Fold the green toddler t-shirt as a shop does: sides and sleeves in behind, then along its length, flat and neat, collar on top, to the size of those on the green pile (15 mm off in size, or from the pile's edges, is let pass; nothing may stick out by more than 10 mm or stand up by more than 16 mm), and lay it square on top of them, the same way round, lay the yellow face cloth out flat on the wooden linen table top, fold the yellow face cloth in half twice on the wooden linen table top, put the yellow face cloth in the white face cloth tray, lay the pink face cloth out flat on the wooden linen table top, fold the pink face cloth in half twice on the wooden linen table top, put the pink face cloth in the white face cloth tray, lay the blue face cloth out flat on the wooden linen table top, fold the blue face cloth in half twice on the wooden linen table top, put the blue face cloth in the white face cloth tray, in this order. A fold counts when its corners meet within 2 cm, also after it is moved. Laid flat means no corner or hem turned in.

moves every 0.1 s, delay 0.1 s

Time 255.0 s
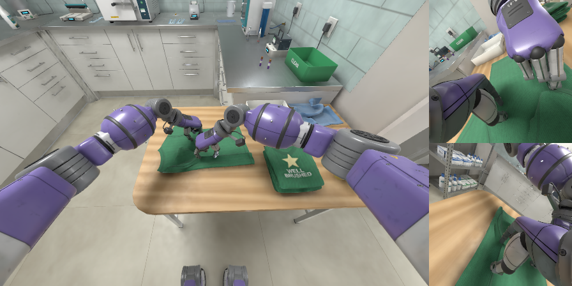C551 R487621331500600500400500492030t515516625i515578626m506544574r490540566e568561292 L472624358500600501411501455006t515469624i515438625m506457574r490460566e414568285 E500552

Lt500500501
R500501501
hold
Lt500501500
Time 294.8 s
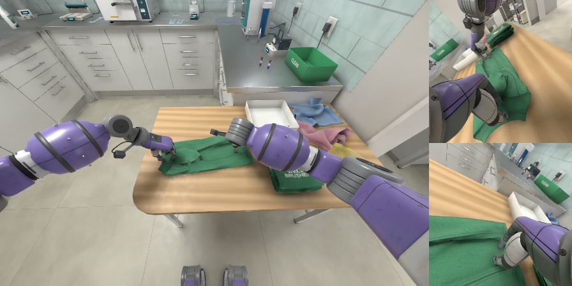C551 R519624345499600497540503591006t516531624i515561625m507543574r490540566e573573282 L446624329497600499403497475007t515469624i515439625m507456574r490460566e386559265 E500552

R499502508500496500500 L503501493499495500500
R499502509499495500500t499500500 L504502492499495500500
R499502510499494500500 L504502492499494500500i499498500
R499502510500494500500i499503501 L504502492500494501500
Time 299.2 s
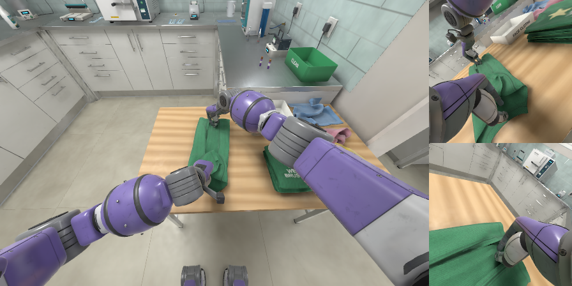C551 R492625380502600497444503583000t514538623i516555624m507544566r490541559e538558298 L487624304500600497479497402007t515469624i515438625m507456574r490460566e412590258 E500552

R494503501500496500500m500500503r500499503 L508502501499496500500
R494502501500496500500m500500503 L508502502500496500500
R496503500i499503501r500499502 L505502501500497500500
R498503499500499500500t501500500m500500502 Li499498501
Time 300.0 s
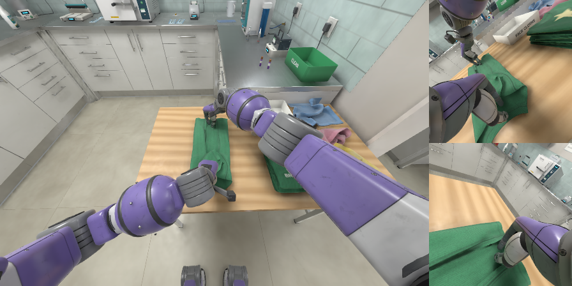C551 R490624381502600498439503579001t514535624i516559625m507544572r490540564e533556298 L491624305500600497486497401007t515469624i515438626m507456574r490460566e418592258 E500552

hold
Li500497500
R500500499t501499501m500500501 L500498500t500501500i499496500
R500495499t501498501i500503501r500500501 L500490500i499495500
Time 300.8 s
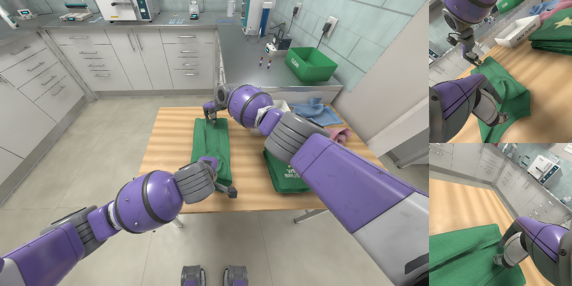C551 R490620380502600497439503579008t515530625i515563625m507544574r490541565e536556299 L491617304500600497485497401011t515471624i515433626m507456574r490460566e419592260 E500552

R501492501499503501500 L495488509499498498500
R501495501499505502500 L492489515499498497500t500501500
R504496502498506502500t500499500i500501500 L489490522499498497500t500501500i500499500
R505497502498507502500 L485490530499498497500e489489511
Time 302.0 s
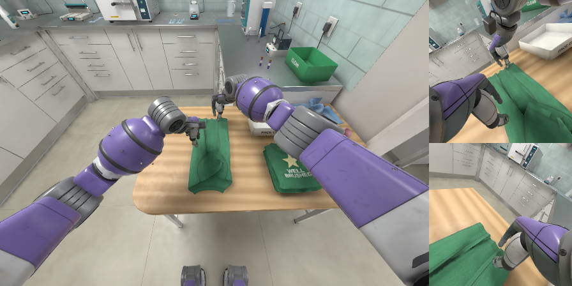C551 R498614384493599489462507592014t515527625i515567625m507544575r490541566e541554300 L476607342513599492492493401015t515474624i515432626m507456574r490460566e414581273 E500552

R510500504498508502500t500499500i500501500 L495503537498498498500
R509500504498508502500 L496504536499498498500
R508500504497507502500 L497505536499499498500
R507501503497507502500 L497507535499499498500
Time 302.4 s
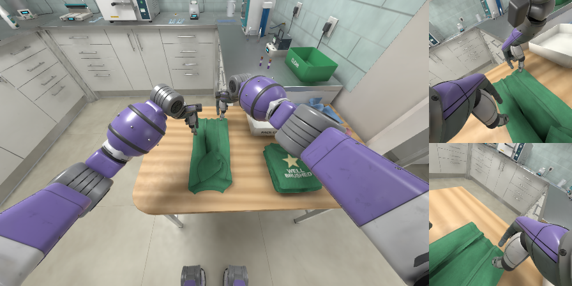C551 R501614385488599488472509596015t515526625i515568625m507544575r490541566e542553300 L474608358516598489495490401015t515474624i515432626m507456574r490460566e419577280 E500552

R506501502498506503500 L498508535499499498500
R505503502498506503500 L499509533499499498500
R505503502498506503500 L500509532499499498500
R504503502498506502500 L500509531499499498500
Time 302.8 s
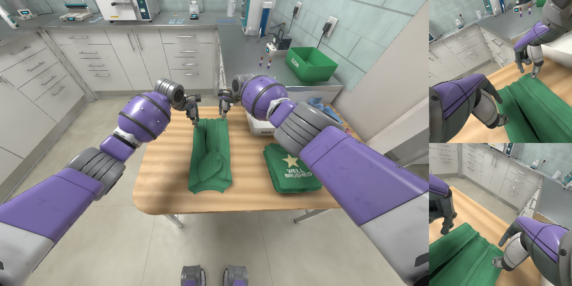C551 R504615386483597485480511597015t515526625i515568625m507544575r490541566e541552300 L474611372520597487495487401015t515474624i515432626m507456574r490460566e427572287 E500552

R504503501498505502500 L501509529500499498500
R503503501498505502500 L502509526500499499500
R504503501499504502500 L502509523500499499500
R503502501499504502500 L502508520500499499500
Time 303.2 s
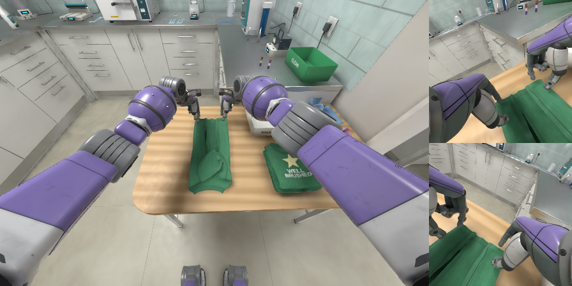C551 R505616387479596484487513598015t515526625i515568625m507544575r490541566e540552301 L475615383522596485496486401015t515474624i515432626m507456574r490460566e437565294 E500552

R503502501 L501507514
L501503507500499500500
hold
hold
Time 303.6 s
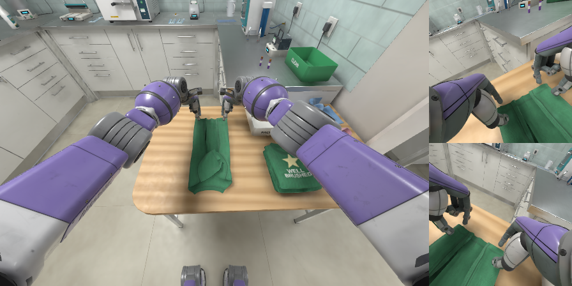C551 R506617387477596484490514598015t515526625i515568625m507544575r490541566e539552301 L475617388523596485497486401015t515474624i515432626m507456574r490460566e445557299 E500552

hold
hold
Le496494502
hold
Le493491503
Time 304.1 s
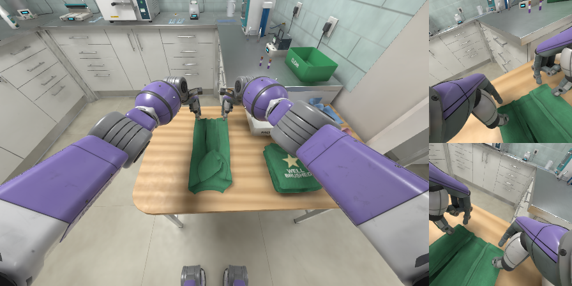C551 R506617387477596484490514598015t515526625i515568625m507544575r490541566e539552301 L475617388523596485497486401015t515474624i515432626m507456574r490460566e445556299 E500552

hold
Le494491503
Le495491503
hold
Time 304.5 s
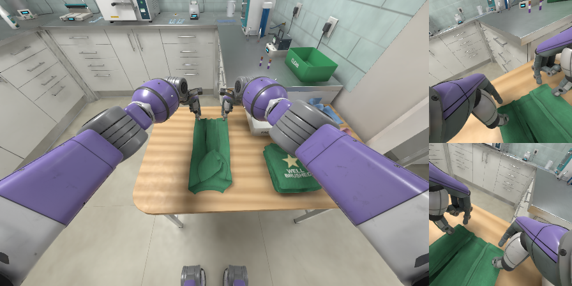C551 R506617387477596484490514598015t515526625i515568625m507544575r490541566e538551301 L475617388523596485497486401015t515474624i515432626m507456574r490460566e443554300 E500552

Le497492503
hold
Le498490503
R500501500 L500502500
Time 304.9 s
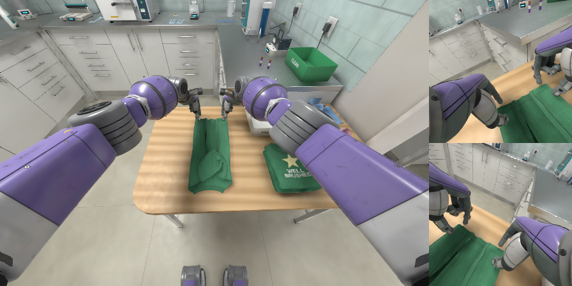C551 R506617387477596484490514598015t515526625i515568625m507544575r490541566e538551301 L475617388523596486497486401015t515474624i515432626m507456574r490460566e441550301 E500552

R499503501 L499505502
R499505501 L500510501
L500508501
hold
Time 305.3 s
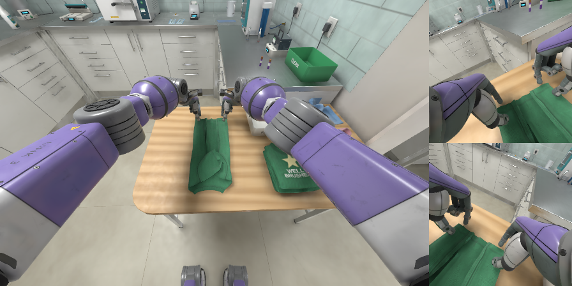C551 R505618387477596484489514598015t515526625i515568625m507544575r490541566e535550301 L475619388523596485497486401015t515474624i515432626m507456574r490460566e445550301 E500552

hold
hold
R500501500
L500501500
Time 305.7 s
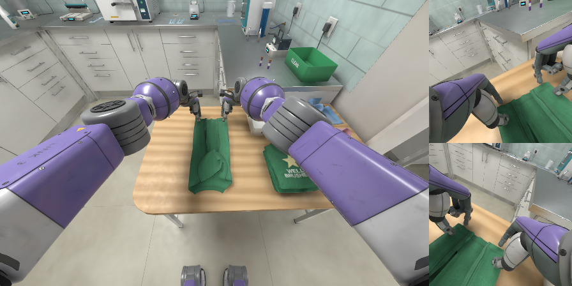C551 R506618388477596484490514598015t515526625i515568625m507544575r490541566e534549301 L475620388523596485497486401015t515474624i515432626m507456574r490460566e447550301 E500552

R500502500 L500502500
R499502500 L501503499
R499502499
R499502499 L501502500
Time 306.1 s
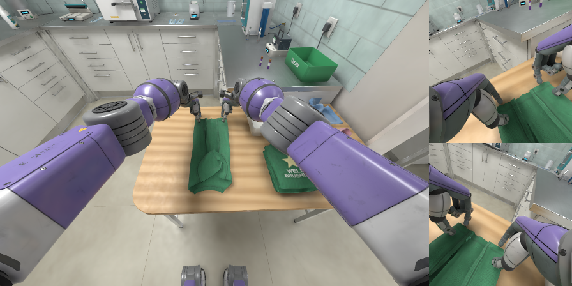C551 R505619387477596484489514598015t515526625i515568625m507544575r490541566e533549301 L475621388523596485497486401015t515474624i515432626m507456574r490460566e447550301 E500552

R500503499 L501502500
R500503499 L501503499
R500502499
L500502500
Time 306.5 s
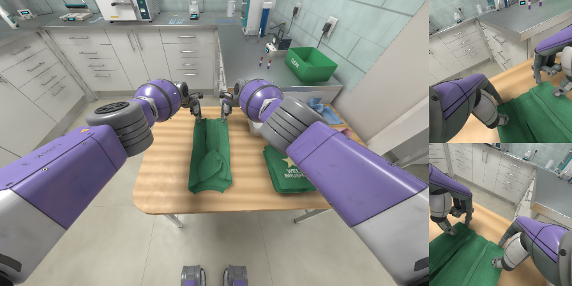C551 R505620387477596484490514598015t515526625i515568625m507544575r490541566e532550301 L475621388523596485497486401015t515474624i515432626m507456574r490460566e448551301 E500552

R500501500
hold
hold
Le493501500
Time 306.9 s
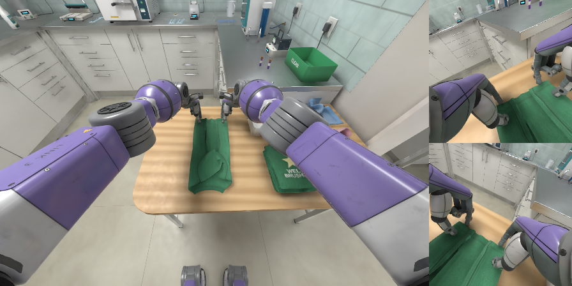C551 R505620387477596484490514598015t515526625i515568625m507544575r490541566e532550301 L475622388523596485497486401015t515474624i515432626m507456574r490460566e450551301 E500552

Re502501500
hold
hold
R500499501 Le491501501
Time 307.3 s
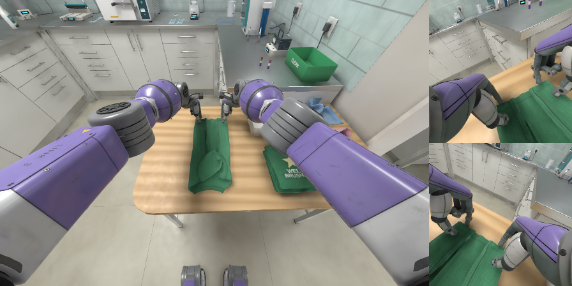C551 R505620387477596484490514598015t515526625i515568625m507544575r490541566e533550301 L475622388523596485497486401015t515474624i515432626m507456574r490460566e449551301 E500552

Re497498501
hold
Re502500501 Le494501500
Re511507500 Le491502500
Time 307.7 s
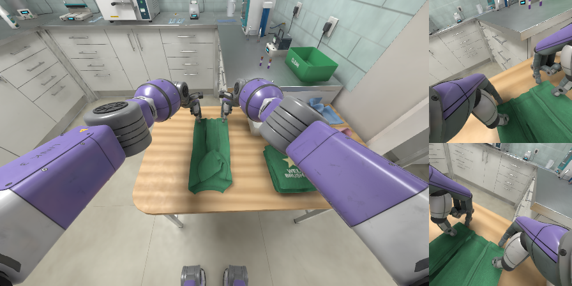C551 R505619387477596484489514598015t515526625i515568625m507544575r490541566e532549301 L475621388523596486497486401015t515474624i515432626m507456574r490460566e448551301 E500552

Re512507501 Le490502501
Re511506501 Le488503501
Re511506501 Le487503501
Re513507501 Le486503501
Re514508501 Le485504501
Re516509501 Le484504502
Re517510501 Le484504502
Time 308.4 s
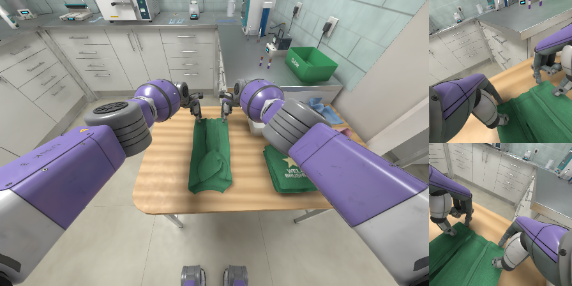C551 R505620387477596484490514598015t515526625i515568625m507544575r490541566e534550301 L475621388523596485497486401015t515474624i515432626m507456574r490460566e448551301 E500552

hold
hold
hold
hold
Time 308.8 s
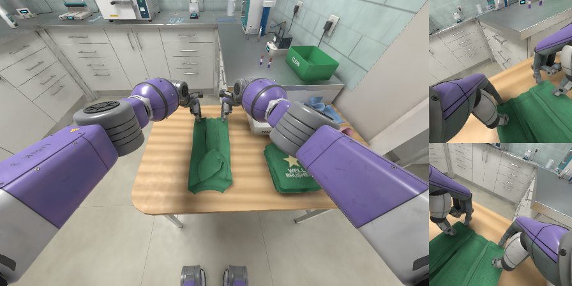C551 R505618387477596484490514598015t515526625i515568625m507544575r490541566e538552300 L475620388523596486497486401015t515474624i515432626m507456574r490460566e444550301 E500552

hold
hold
B504500500
B512500500
B521500500
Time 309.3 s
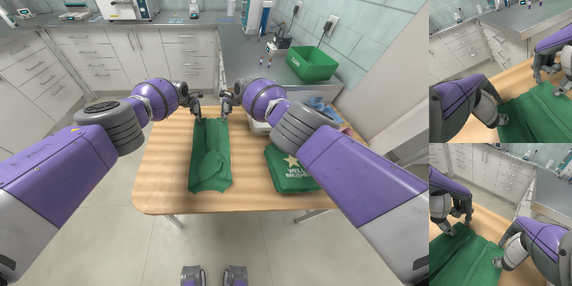C551 R505618387477596484490514598015t515526625i515568625m507544575r490541566e538552302 L475620388523596486497486401015t515474624i515432626m507456574r490460566e444550302 E500552

B521500500
hold
hold
hold
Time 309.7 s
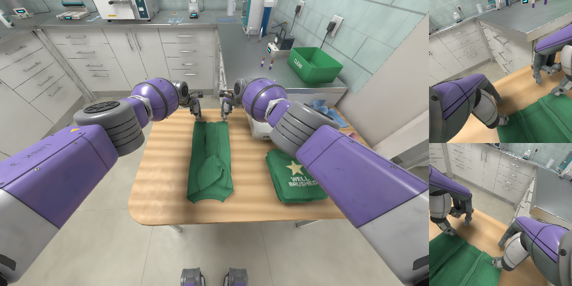C552 R505619386477596483490515598015t515526625i515568625m507544575r490541566e538551299 L475621387523596485497485401015t515474624i515432626m507456574r490460566e444550299 E500552

hold
hold
hold
hold
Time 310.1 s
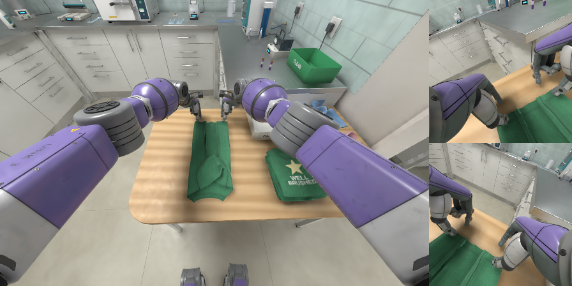C551 R505618386477596484490514598015t515526625i515568625m507544575r490541566e538552300 L475620387523596486497486401015t515474624i515432626m507456574r490460566e444550301 E500552

hold
hold
hold
R500500498 L499499497
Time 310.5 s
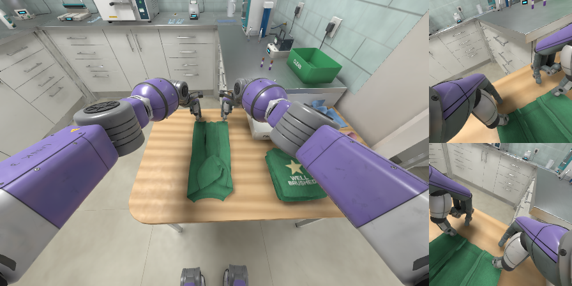C551 R505618387477596484490514598015t515526625i515568625m507544575r490541566e538552300 L475620387523596486497486401015t515474624i515432626m507456574r490460566e444550301 E500552

R501501494 L499497492
R502503491 L498498489
R501504491 L498500488500500499500
R500504492 L498502488
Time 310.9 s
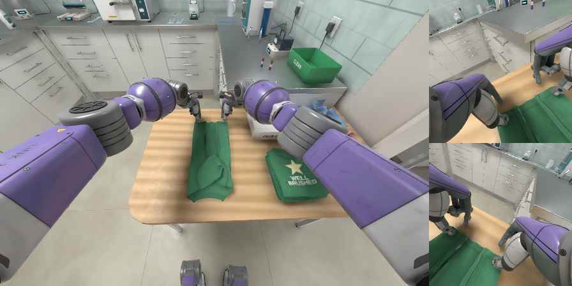C551 R505619384477596484490514599015t515526625i515568625m507544575r490541566e546555299 L475619384523596486497486401015t515474624i515432626m507456574r490460566e434550300 E500552

R500505493 L499504490
L500504495
R500501499 L500502498
hold
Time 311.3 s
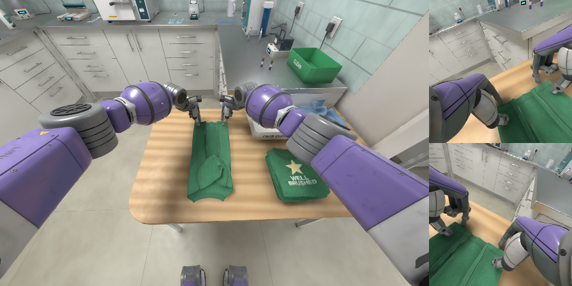C551 R505620382477596484490514598015t515526625i515568625m507544575r490541566e549557298 L475620381524596486497486401015t515474624i515432626m507456574r490460566e430551299 E500552

hold
hold
hold
R500501500 L501501500
R499502500 L501502500
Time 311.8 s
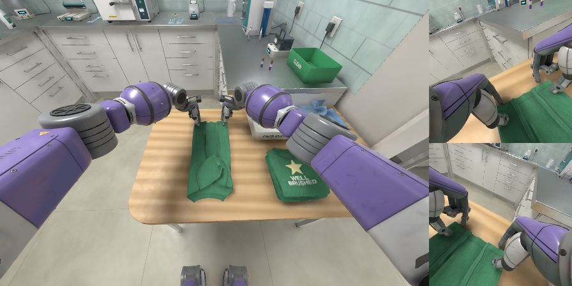C551 R505620382477596484490514598015t515526625i515568625m507544575r490541566e549557298 L475620381524596486497486401015t515474624i515432626m507456574r490460566e430550299 E500552

hold
R499502499 L500502500
R500503499 L500502500
R500503499 L501503499
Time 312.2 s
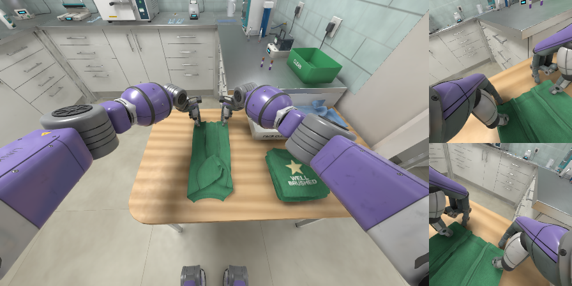C551 R505621382477596484490514598015t515526625i515568625m507544575r490541566e548557298 L475621381524596486497486401015t515474624i515432626m507456574r490460566e430551299 E500552

R500503500 L501502500
R499502500 L501503499
R499503500 Li500499500
L501503499
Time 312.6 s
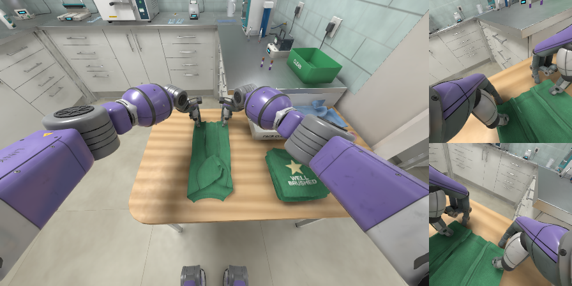C551 R505622382477596484490514598015t515526625i515568625m507544575r490541566e548558298 L475622381524596486497486401015t515474624i515433626m507456574r490460566e430551299 E500552

R499503499
hold
Ri499502501 Li499498500
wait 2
Ri500502500 Li500498500
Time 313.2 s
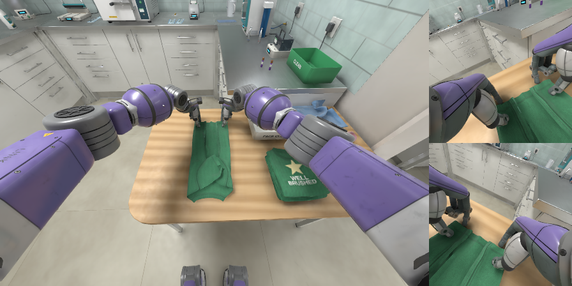C551 R505622382477596485490513599015t515526625i515567625m507544574r490541566e548558298 L475622381524596486497486401015t515474624i515432625m507456574r490460566e431551299 E500552

hold
Li500498500
Ri500503500
R500502499502501500500 L500502499502500500500
R500502499505502500500 L500502499504500500500i500498501
R500502499i500503501 L500502499
R500502499502500500500 Li500497501
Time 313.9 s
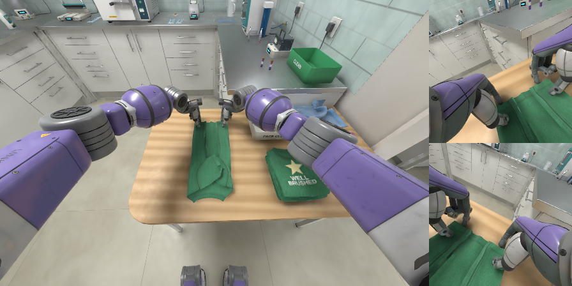C551 R505622382477597489491509599015t515526625i515568625m507544575r490541566e552559297 L475622381524597490497490401015t515474624i515432625m507456574r490460566e428552299 E500552

hold
R500503500t500501500i499499500 L500503500t501499500i500501500
R500503499t500504499i500497499m500500499 L500503499t501495499i501505499r500500499
Rt501509498i501493498m500500497r500500498 Lt501490498i501510498m500500497r500500497
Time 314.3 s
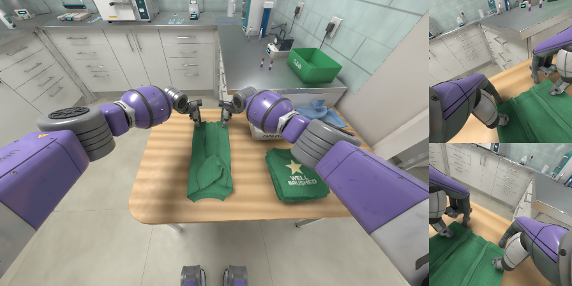C551 R505622382477597490491508599015t515526624i515569625m507544574r490541566e552560297 L475622381524597490497490401015t515474624i515432625m507456574r490460566e428552299 E500552

R501503498t501513497i502488497r500500497 L500503498t501486496i501514496
R500502498t501513497i501489498m500500497 L500502498m500500497r500500497
R500502498i501492498m500500497r500500497 L500501498t500493499i501505499m500500497r500500497
Rt500506498i500495499m500500497r500500497 L500501498t500501501i500498501m500500497r500500497
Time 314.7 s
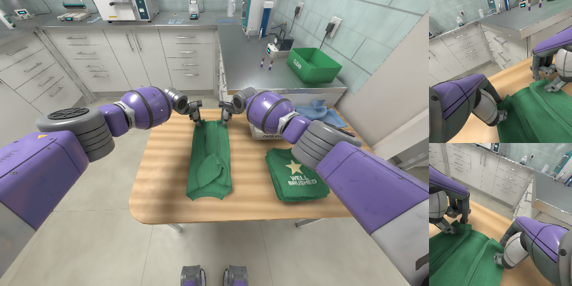C551 R505623381477597490491508599000t516537622i517558623m507544571r490541563e553560296 L475623380524596490497490401000t516463621i517444622m507456571r490460563e428552298 E500552

R501501499t500505499i500495499m500500497 L500502498t499503501i499497501m500500497r500500497
R500502498t500505499m500500497r500501497 Lt499501501i499499501m500500497r500499497
R500502498t500506499i501494499m500500497 L500502498i500501501m500500497
R500502498t500507498i501493498m500500497r500501497 L500502498t499498500i500502500m500500497
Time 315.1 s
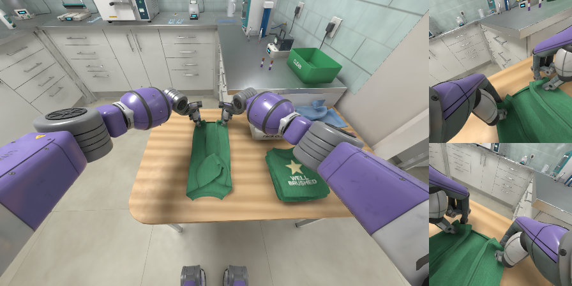C551 R505623380477597490491508599000t516540622i516556623m507544567r490541559e554561296 L475623380524596490497490401000t516463622i516442624m507456567r490459559e427552298 E500552

Rt500507498m500500497 L500503498t500496499i501505498m500499498r500499499
R501503498t500508498i501492497r500501498 L500503498t500494499i501507498m500499498r500499498
R501503498m500501498 L500502497t500493498i501507498
R501503497r500501499 Lt500493498i501509497r500499499
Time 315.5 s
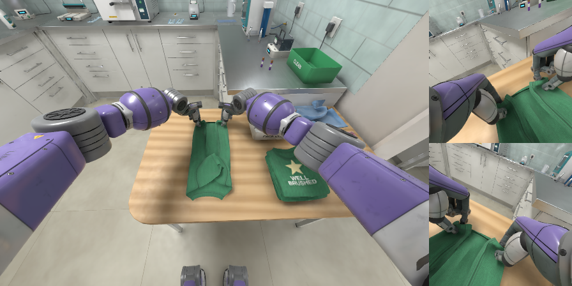C551 R505623380477597490491508599000t516540622i516556624m507544564r490542557e554561296 L475623379524596490497490401000t516461622i516443624m507455564r490458557e426552298 E500552

L500503498t500492498r500499499
R501503498i501491497 L500503498
R500503498
Li502510497m500500499
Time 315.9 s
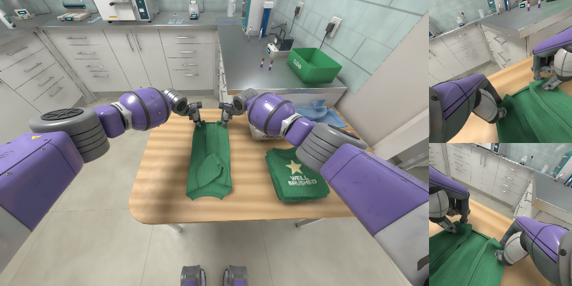C551 R505623379477597490491508599000t516541622i516557624m507545563r490543556e555561296 L475623378524596490497490401000t516460623i516443624m507455563r490457556e425552298 E500552

Rt500508497 L500503499t500492497
Li502511496
Lt500491497
Ri502490497
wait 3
R500499499 L500499499
